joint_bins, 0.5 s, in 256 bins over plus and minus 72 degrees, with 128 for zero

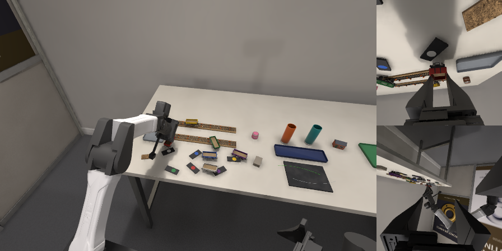R joints 7 -41 167 1 43 -33, 270 -164 110, 45 79 -41, -88 47 -6, 75. L joints 0 47 75 19 87 -4, 635 289 46, 64 -6 -77, 10 100 0, 30. Camera 35 23 714, 72 20 -66, 27 -96 0

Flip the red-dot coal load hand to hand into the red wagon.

128 128 128 128 128 128 255 126 127 140 109 126 127 91
